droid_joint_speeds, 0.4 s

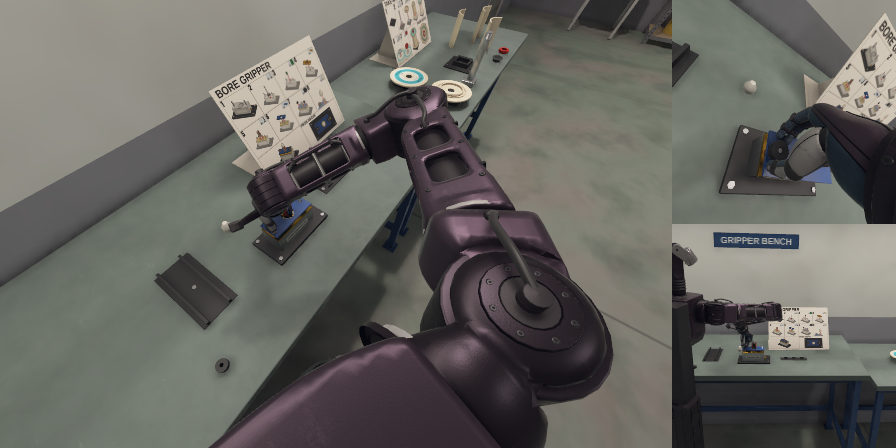R joints 83 43 -109 113 42 -68 91, 485 -123 98, -11 1 -99, 99 -10 -11, 30, tips 12 17 105, 20 60 105, 5 60 105, -8 34 52, -18 33 47. Torso joints 758. Base. Camera 108 -45 617, 45 -33 -83, -60 -80 0

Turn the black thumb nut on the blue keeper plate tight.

[0.13, 0.16, -0.16, -0.07, 0.19, 0.74, -1.08, 0.64, 0.000, 0.000, 0.000, 0.000, 0.000, 0.000, 0.000, 0.000, 0.000, 0.000, 0.000, 0.003, 0.000, 0.000, 0.000, 0.003, 0.000, 0.000, 0.000]
